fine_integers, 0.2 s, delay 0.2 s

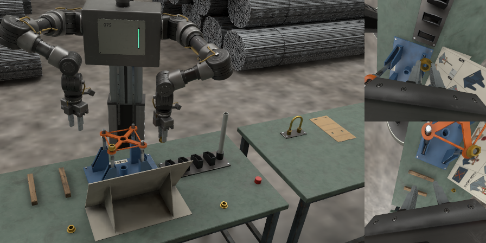R 460 -171 307, -1 -1 -100, 57 82 -1, 40. L 414 199 225, 0 0 -100, 89 45 0, 23. Base. Camera 1850 148 1230, -84 8 -54, 5 100 7
46012,-17085,30703,-9337,-29928,145,4013,41409,19879,22450,16516,26695,61,2335,0,0,0

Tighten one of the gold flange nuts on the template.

47264,-13253,29954,3196,-31206,12,4013,35739,10879,26946,15566,27330,59,105,-3,-1,-3
